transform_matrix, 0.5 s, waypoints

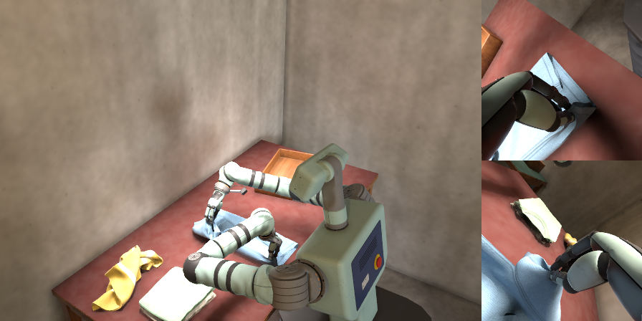R 603 -69 109, 5 30 -95, -5 95 30, 0, tips 14 36 102, 18 46 105, 4 45 103. L 331 -75 48, 0 25 -97, 0 97 25, 0, tips 13 -34 104, 18 -45 105, 3 -41 104. Base. Camera -277 968 1151, 50 -71 -50, -82 -57 -2
right matrix: -0.997 -0.053 0.048 0.603 -0.036 0.953 0.302 -0.069 -0.061 0.299 -0.952 0.109; gripper: 0.000; thumb: 0.014 0.036 0.102; index: 0.018 0.046 0.105; middle: 0.004 0.045 0.103
left matrix: -1.000 0.003 0.005 0.331 0.004 0.968 0.251 -0.075 -0.004 0.251 -0.968 0.048; gripper: 0.000; thumb: 0.013 -0.034 0.104; index: 0.018 -0.045 0.105; middle: 0.003 -0.041 0.104
base: 0.000 0.000 0.000

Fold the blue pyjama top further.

right matrix: -0.997 0.039 0.071 0.602 0.064 0.917 0.393 -0.114 -0.050 0.396 -0.917 0.109; thumb: 0.016 0.059 0.090; index: 0.016 0.027 0.095; middle: 0.004 0.038 0.100
left matrix: -1.000 0.003 0.003 0.331 0.004 0.939 0.345 -0.092 -0.002 0.345 -0.939 0.050; thumb: 0.016 -0.062 0.089; index: 0.016 -0.024 0.095; middle: 0.004 -0.033 0.100
